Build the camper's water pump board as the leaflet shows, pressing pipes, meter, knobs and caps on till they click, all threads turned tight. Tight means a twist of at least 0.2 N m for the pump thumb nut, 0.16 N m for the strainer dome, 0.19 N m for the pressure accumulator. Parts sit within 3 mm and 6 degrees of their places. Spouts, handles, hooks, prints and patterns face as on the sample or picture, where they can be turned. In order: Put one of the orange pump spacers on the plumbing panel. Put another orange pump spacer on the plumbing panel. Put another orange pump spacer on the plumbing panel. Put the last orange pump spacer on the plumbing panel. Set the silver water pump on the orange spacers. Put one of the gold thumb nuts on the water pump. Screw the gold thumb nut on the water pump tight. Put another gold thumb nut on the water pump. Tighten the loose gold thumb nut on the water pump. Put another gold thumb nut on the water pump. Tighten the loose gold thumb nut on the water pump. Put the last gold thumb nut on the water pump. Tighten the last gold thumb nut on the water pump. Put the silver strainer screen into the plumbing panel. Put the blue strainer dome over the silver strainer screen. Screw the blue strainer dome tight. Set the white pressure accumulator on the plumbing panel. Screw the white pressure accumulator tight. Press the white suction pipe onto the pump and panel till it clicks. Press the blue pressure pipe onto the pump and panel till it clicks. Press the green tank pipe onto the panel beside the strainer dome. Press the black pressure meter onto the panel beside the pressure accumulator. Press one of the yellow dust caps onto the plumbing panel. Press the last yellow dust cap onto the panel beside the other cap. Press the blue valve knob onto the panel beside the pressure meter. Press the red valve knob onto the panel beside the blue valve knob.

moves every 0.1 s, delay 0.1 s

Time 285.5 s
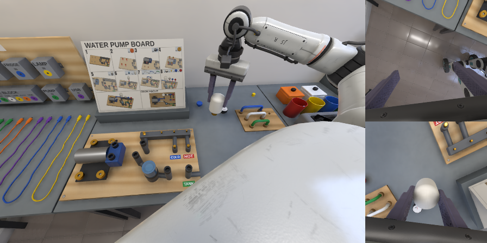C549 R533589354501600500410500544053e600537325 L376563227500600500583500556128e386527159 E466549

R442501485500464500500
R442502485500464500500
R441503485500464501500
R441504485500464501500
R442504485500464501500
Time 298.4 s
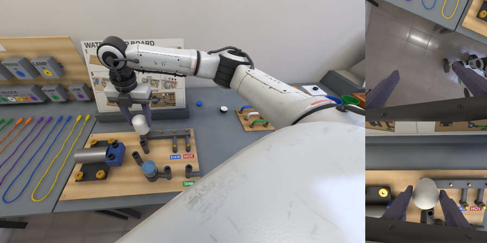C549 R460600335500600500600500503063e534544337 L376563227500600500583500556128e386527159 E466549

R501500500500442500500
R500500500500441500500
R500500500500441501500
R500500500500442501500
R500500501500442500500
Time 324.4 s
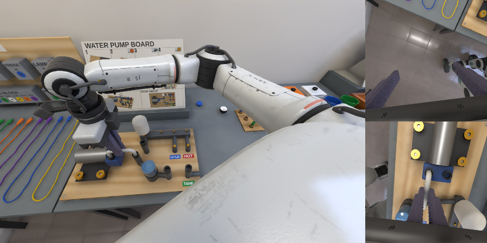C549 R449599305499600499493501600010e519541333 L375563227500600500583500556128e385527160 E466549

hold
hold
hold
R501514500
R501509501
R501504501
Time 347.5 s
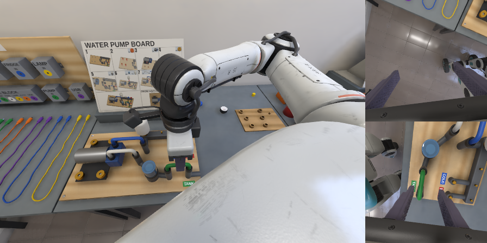C549 R500593299500600501493499600061e562535340 L376563227500600500583500556128e386528159 E466549

R526504558
R528510560
R529514560
R531516559
R532517558
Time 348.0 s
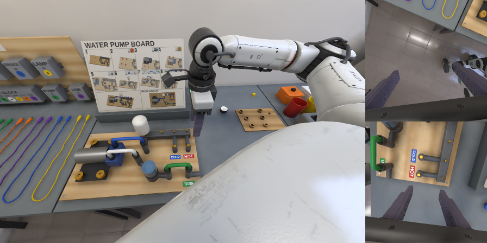C549 R514594330499600500493500600061e589537332 L376563227500600500583500556128e385528159 E466549

R534518557
R535520555
R538521552e512498492
R541522550500500499500
R544523547
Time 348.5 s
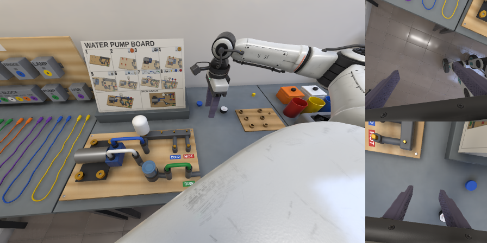C549 R534604361500600500493500600061e600538325 L376563227500600500583500556128e386528159 E466549

R545524541
R538520529
R528515518
R515508509
R504503503
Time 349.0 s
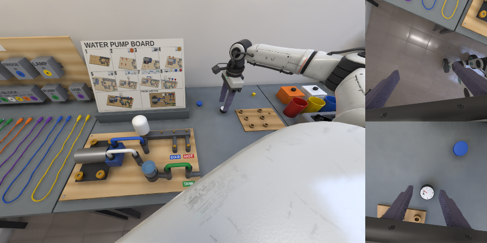C549 R555615380500600499493501600061e603540323 L376563227500600500583500556128e385528159 E466549

hold
hold
R500510500
R501519499
R501522499
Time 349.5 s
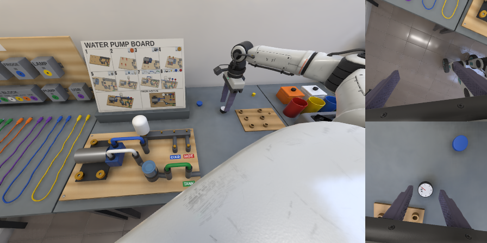C549 R557617381500600500493500600061e603540323 L376563227500600500583500556128e386527159 E466549

R500519500
R500512500
R500504500
hold
R500499500500500500460
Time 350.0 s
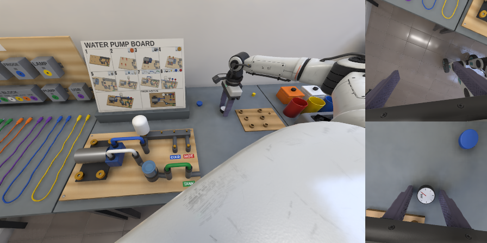C549 R557625380500600500493500600061e602542323 L376563227500600500583500556128e386527159 E466549

R500500500500500500460
R500500500500500500460
R500500500500500500460
R500500500500500500490
R500500500500500500490
R500500500500500500490
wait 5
R496489498
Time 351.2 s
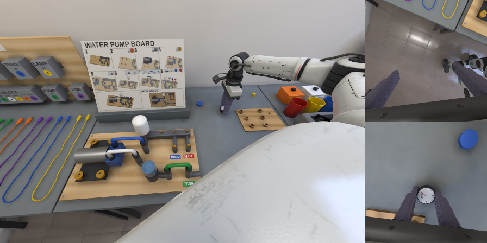C549 R557625380500600500493500600038e602542323 L376563227500600500583500556128e386527159 E466549

R489478494500501500500
R475474486500502500500
R462476479500503500500
R452478474500504500500
R448479471500504500500e481497514
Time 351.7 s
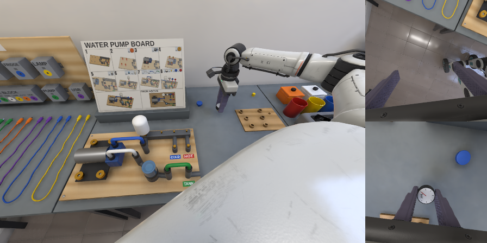C549 R546615375500600500496500600038e601540324 L376563227500600500583500556128e385527159 E466549

R447480470499504500500e476498516
R446483470499505501500e472499517
R445489470499505501500e466500518
R444493469500504500500e461501518
R444498469500504500500
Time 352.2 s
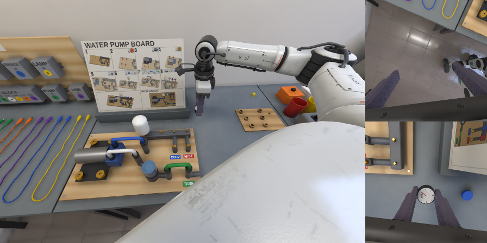C549 R516606358500600500504500600038e587540333 L376563227500600500583500556128e385527159 E466549

R444502469500505500500
R445505469499505501500
R447507471500504501500
R458508477500503501500
R471507484500502501500
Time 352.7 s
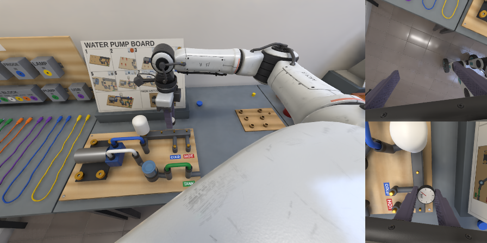C549 R486607341501600500512500599038e560542340 L376563227500600500583500556128e385527159 E466549

R486504492
R496501498500501500500
hold
hold
hold
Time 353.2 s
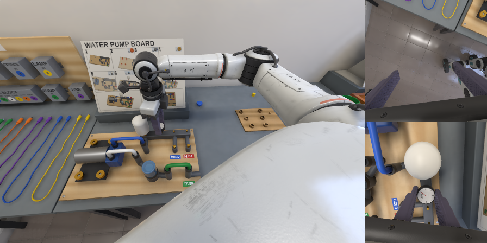C549 R478609336501600500515500599038e552544340 L376563227500600500583500556128e386527159 E466549

hold
R501500500
hold
R501500500
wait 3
R500505501
R500511501500499500500
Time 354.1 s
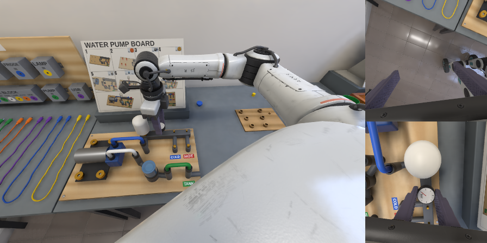C549 R478609336501600500515500599038e553544340 L376563227500600500583500556128e386527159 E466549

R500513500
R500511500
R500510500
R500509500
R500512500
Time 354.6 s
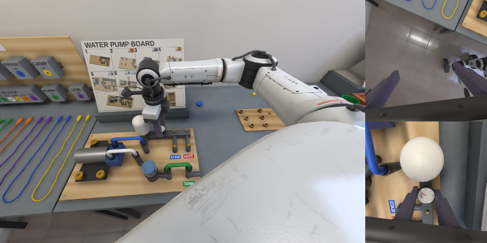C549 R478614337500600500514500599038e553546340 L376563227500600500583500556128e385527159 E466549

R500516500
R500520500
R500522501
R500523501
hold
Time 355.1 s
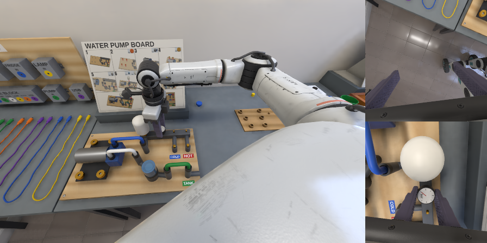C549 R478614338500600500514500599038e552547340 L375563227500600500583500556128e385528160 E466549

hold
R500517501
R500511501
R500505501
R500499501500500500500
R500498501
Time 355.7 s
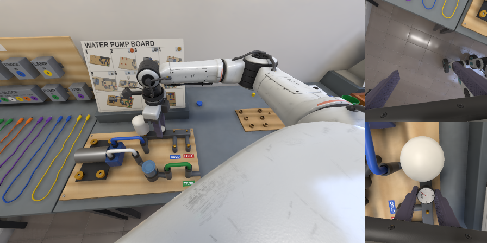C549 R478614337500600500514500599038e553546340 L376563227500600500583500556128e385527160 E466549

hold
hold
hold
R500498500500500500510
R500498500500500500509
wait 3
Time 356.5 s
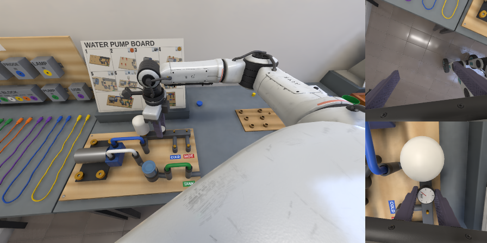C549 R478614337500600500514500599038e553546339 L376563227500600500583500556128e386527159 E466549

R500500500
R500499500
R501489500500501500500
R504479502500503500493
R514478509500509501500e517488501
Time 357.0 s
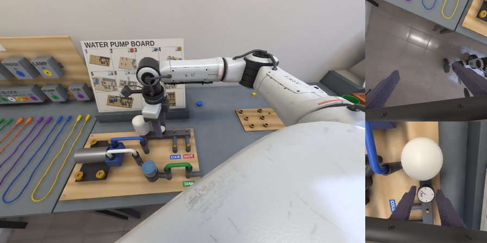C549 R478611337500600500515500599047e553545340 L376563227500600500583500556128e386527159 E466549

R525481518501517503500e533489499
R539489524501525504500e548494495
R548495530502531505500e557497490
R552498532503533505500e558498485
R553498533503531504500e551497482
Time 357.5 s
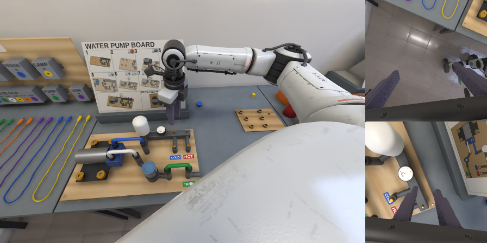C549 R495604347494600503550500586040e573542338 L376563226500600500583500556128e386528159 E466549

R554500534503529503500e545496480
R554502534504528502500e542495478
R555502534504526502500
R555502534504524501500
R555503533504522501500
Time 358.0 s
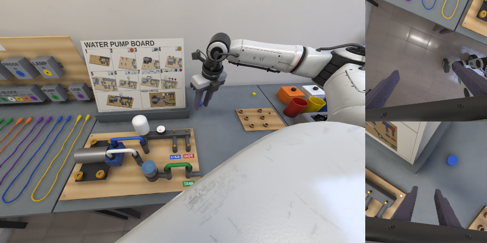C549 R525603366492599514589501546040e599539326 L376562227500600500583500556128e385527159 E466549

R554504533504520501500
R555505533503519500500
R555506533503517500500
R555507533503515500500
R555507532503514499500
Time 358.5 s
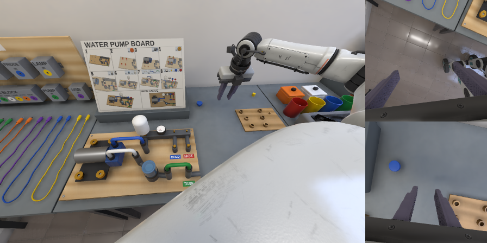C549 R556605385497597522600501509040e610537316 L376562227500600500583500556128e385527159 E466549

R554508532503512499500
R554509532503510499500
R554510532502508499500
R553510532502506500500
R552511532502505500500
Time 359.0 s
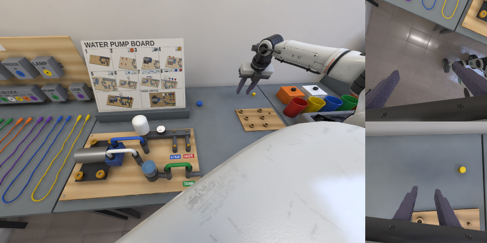C549 R587610403503597526599500487040e611538315 L376562227500600500583500556128e385527159 E466549

R550512530501503499500e480506520
R539510524501501499500
R526506518501501499500
R512504510
R502501504
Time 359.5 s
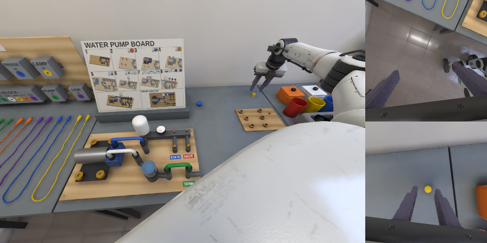C549 R611616416505596527598500481040e601542324 L376563227500600500583500556128e385528159 E466549

hold
hold
hold
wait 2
R499500500
hold
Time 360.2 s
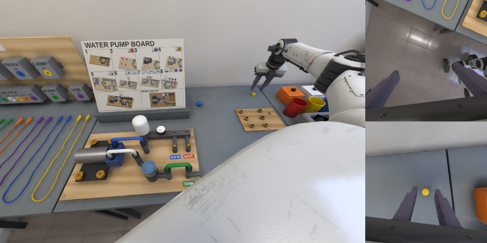C549 R611616417505596527598500481040e600542325 L376563227500600500583500556128e386528159 E466549

hold
hold
R500510500
R500519500
R500522501
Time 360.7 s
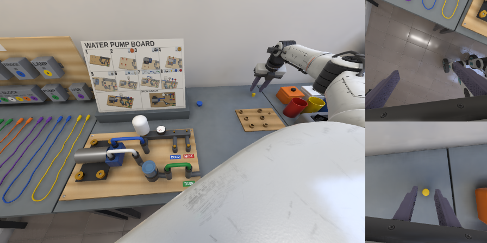C549 R611619417505596527598500481040e599543325 L376563227500600500583500556128e386528159 E466549

R501519501
R500512500
hold
hold
R500499500500500500460
hold
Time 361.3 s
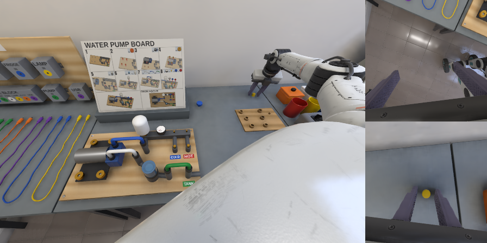C549 R611626418505596527598500481040e597546327 L376563227500600500583500556128e386528159 E466549

hold
hold
hold
hold
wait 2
R496490497500497500500
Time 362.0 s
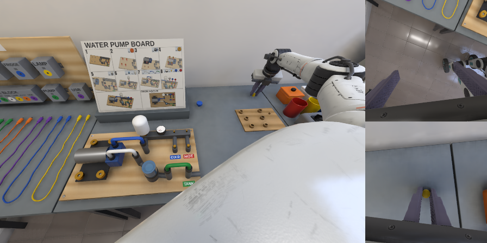C549 R611625418505596527598500481018e597546326 L376563227500600500583500556128e386528159 E466549

R490480492500493500500
R481479482500486500500
R470484474500479501500
R461487466500473501500
R453488460499468501500
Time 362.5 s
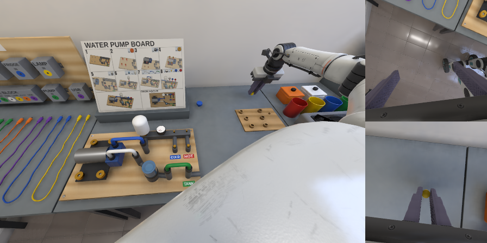C549 R601617409499596528600499507018e609540318 L376563227500600500583500556128e385528159 E466549

R449488455499465501500
R448488454499464501500
R448489454499464500500
R448491453498464500500
R448492453498463501500e505499494
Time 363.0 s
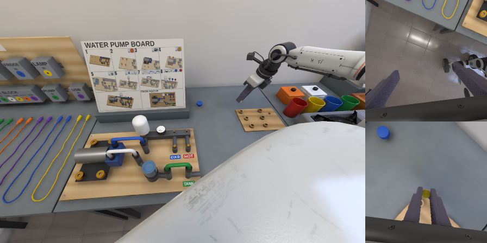C549 R573610384483596522574498567018e619533304 L376563227500600500583500556128e385527159 E466549

R448493453499463501500e502503498
R448494452499464501500
R449495452499464500500
R449496452499463500500
R449497452499463501500
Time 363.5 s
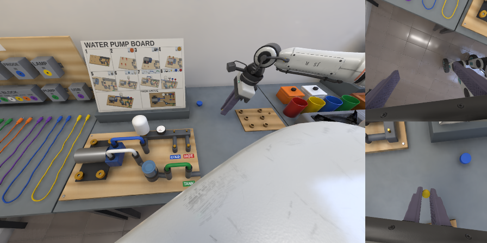C549 R545606357473596505514499599018e620533304 L376563227500600500583500556128e385527159 E466549

R450498453499464501500
R451499453499464500500
R452501452499464500500e470512533
R453502453499465500500e462511535
R460503460500470500500
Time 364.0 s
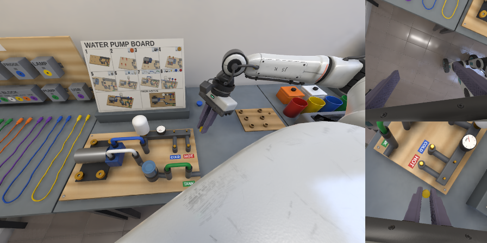C549 R518606331477596486447500584018e608539318 L376563227500600500583500556128e385528159 E466549

R470506471500478501500
R483506483499487501500
R494502494
R499500499
R500500500500500500500
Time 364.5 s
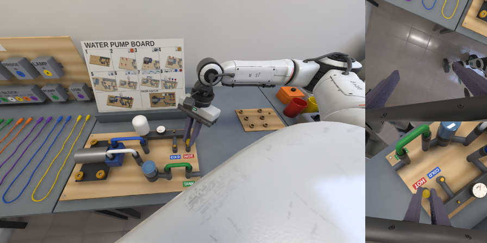C549 R506608320482596479424500565018e594543329 L376563227500600500583500556128e386527159 E466549

hold
R500504500
R500511500
R500515499
R500514500
R500513500
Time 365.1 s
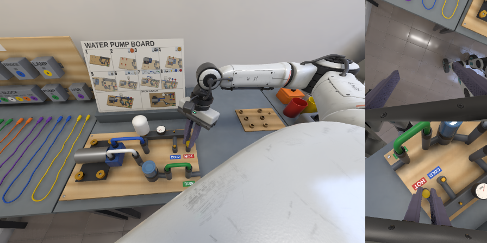C549 R506612319482596479424500565018e593545329 L376563227500600500583500556128e385528159 E466549

R499511499
R499513499
R499517499
R499519498
hold
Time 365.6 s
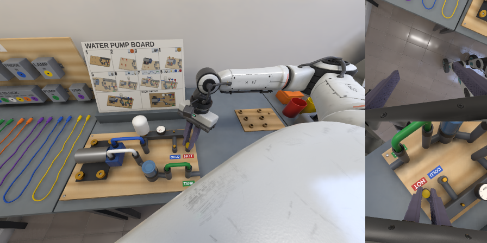C549 R506615320482596479424500565018e593546329 L376563227500600500583500556128e385528160 E466549

hold
R500514499
R500507500
R501500501
R501499501
hold
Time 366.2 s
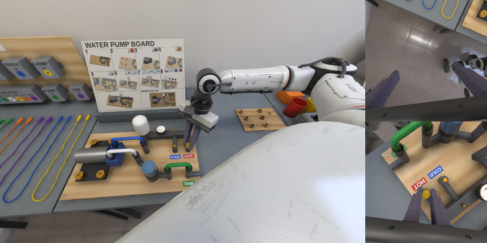C549 R506615319482596479424500565018e594546329 L376563227500600500583500556128e386528159 E466549

hold
hold
R501498501500500500510
hold
hold
hold
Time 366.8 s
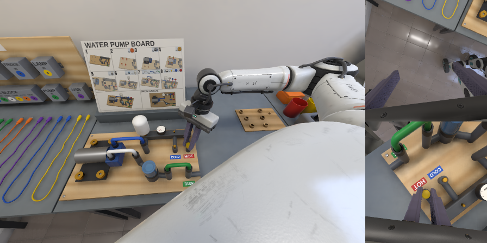C549 R506615319481596479424500565018e594546328 L376563227500600500583500556128e386527159 E466549

hold
R500500500
R500499500
R502489501500501499500
R505480503501503499512
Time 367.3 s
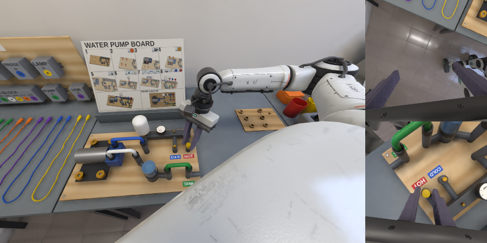C549 R507614319482596479424500565028e594546328 L376563227500600500583500556128e386527159 E466549

R516481511503507498500
R530487519504513496500
R544493526505520494500
R555497529506526492500
R561500527505529490500
